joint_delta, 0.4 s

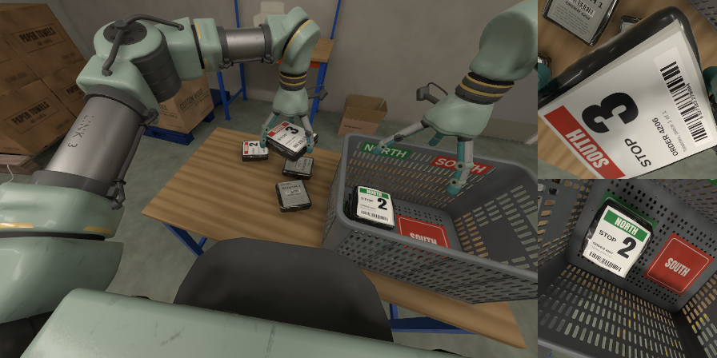R joints 119 53 -103 106 -110 118 -68, 453 -295 1017, 0 0 -100, -18 -98 0, 142, tips 0 -91 142, 79 46 141, -79 45 141. L joints 108 11 -99 75 -106 108 -94, 545 16 979, 0 -1 -100, -55 -84 1, 141, tips 0 77 147, 71 -38 146, -69 -37 146. Torso joints 281. Base. Camera 103 9 1312, 63 9 -77, 14 -99 0

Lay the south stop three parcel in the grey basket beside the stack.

Rt500500500i500500500m499500500 L535445476400533525242485t499473504i454520504m550522501 B500500500
